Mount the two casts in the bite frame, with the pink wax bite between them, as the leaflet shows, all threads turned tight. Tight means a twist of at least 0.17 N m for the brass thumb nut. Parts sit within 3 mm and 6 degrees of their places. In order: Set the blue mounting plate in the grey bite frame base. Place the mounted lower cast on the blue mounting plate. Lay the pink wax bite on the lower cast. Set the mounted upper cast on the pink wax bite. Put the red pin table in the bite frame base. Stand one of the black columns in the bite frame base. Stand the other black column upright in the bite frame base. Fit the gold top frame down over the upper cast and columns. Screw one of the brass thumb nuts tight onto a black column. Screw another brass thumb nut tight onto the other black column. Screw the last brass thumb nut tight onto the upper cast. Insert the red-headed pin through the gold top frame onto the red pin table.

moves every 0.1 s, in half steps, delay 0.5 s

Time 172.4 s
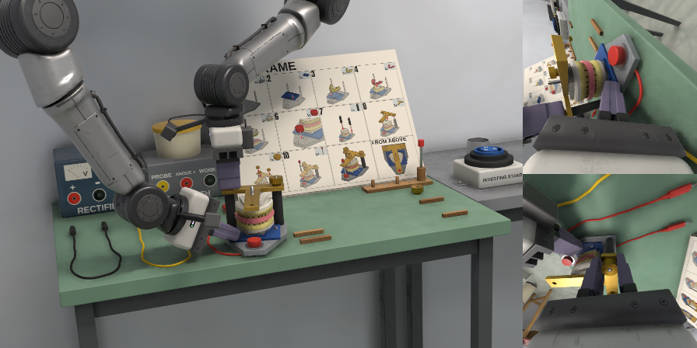C516 R479602597500600500488500599023e526522655 L481618579576548545459588475000e416520546

R501500502500608500500
R501500502500608500500
R501500502500608500500
R501500502500608500500
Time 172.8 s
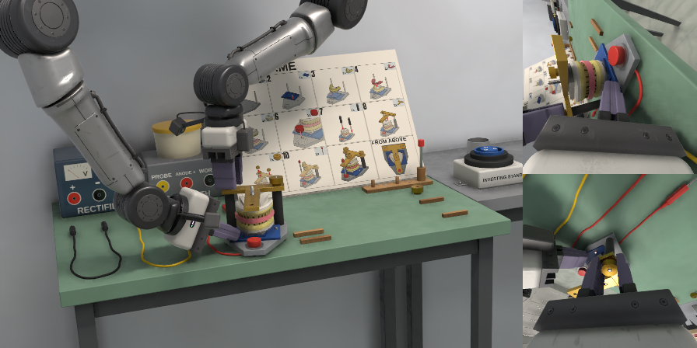C516 R479602597500600500548500588023e539527645 L481618579576548544459588475000e416521546

R501500502500608500500
R503500501500608500500
R503500501500608500500
R503500501500608500500 L500508500
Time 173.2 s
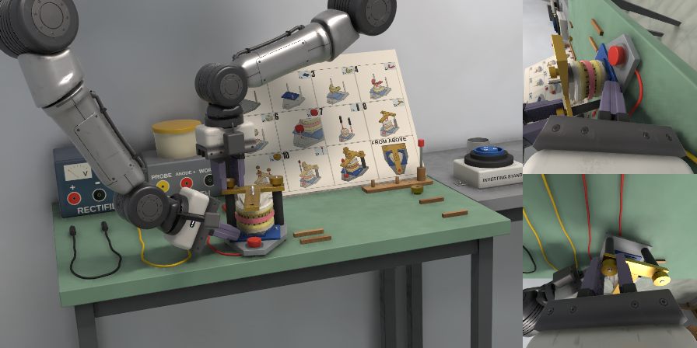C516 R479602597500600500596500527023e548529632 L481618579576548545459588475000e416521546

R501500502500608500500
R503500501500610500500
R502500499500608500500
R502500499499608498500
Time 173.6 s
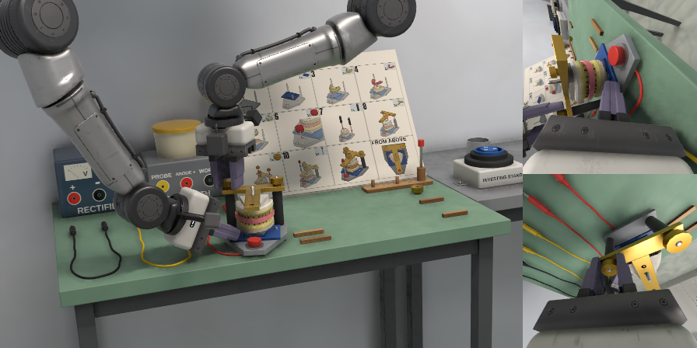C516 R479602597500600500587500450023e554529617 L481618579576548545459588475000e416521546

R500500500499604498500
R503500501500588500500e488484446
R503500501500568500500
R503500501500558500500
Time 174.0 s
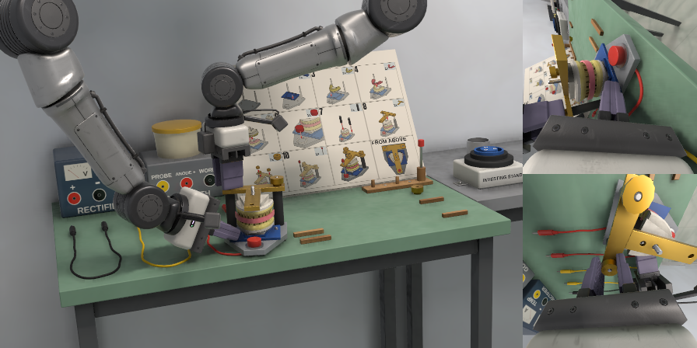C516 R479602597499600500524500403023e555526600 L481618579576548544459588475000e416521546

R502500499500556500500
R502500499500556500500
R500500500500556500500
R502500499498556501500
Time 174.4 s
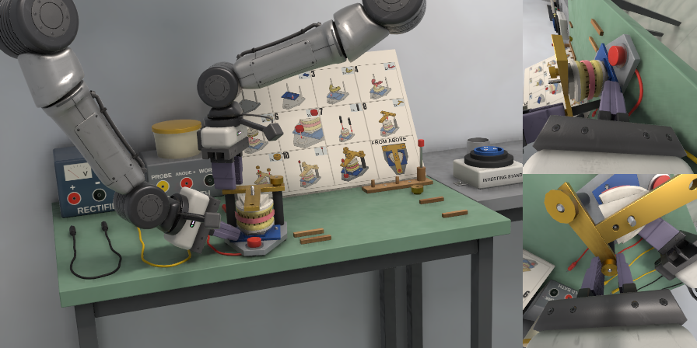C516 R479602597500600500456500410023e553522588 L481618579576548545459588475000e416520546

R502500499498554501500
R501500502500488500500
R499500503502466499500
hold
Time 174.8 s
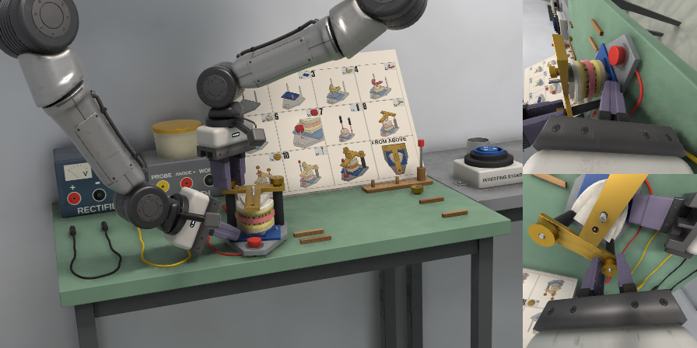C516 R479602597500600501424500435023e550519580 L481618579576548545459588475000e416520546

hold
hold
R500500500500540500500
R500500500500574500500
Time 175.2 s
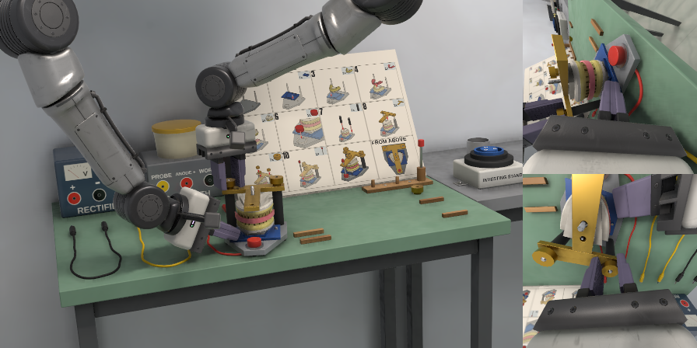C516 R479602597500600500416500445023e550518578 L481618579576548545459588475000e416520546

R499498498500558500500
hold
R499500503
R499500503
